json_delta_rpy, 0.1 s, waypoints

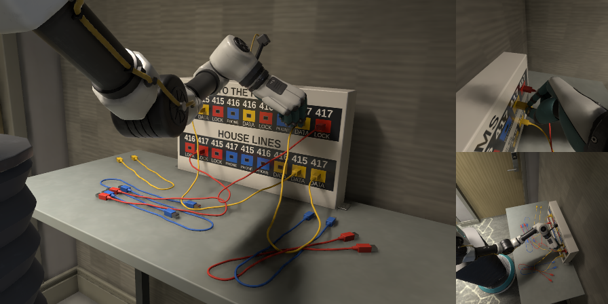R 631 -452 1062, 52 -27 -81, -45 -89 0, 0, tips 14 38 124, 16 55 126, 6 44 64, -10 42 57, -22 41 52. Base. Camera -260 -454 1219, 95 18 -26, 19 -98 3

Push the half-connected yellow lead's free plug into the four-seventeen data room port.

{"arm": {"position": {"x": -0.2, "y": 0.1, "z": 3.3}, "rotation": {"roll": 0.1, "pitch": 0.5, "yaw": -0.1}, "thumb": {"thumb_x": 0.9, "thumb_y": -5.5, "thumb_z": -0.5}, "index": {"index_x": -0.5, "index_y": 5.5, "index_z": -0.5}, "middle": {"middle_x": 0.0, "middle_y": -0.7, "middle_z": 4.5}, "ring": {"ring_x": 0.0, "ring_y": -2.0, "ring_z": 4.5}, "little": {"little_x": 1.0, "little_y": -2.0, "little_z": 4.0}}, "base": {"forward": 0.1, "left": 0.0, "turn_left": 0.0}}
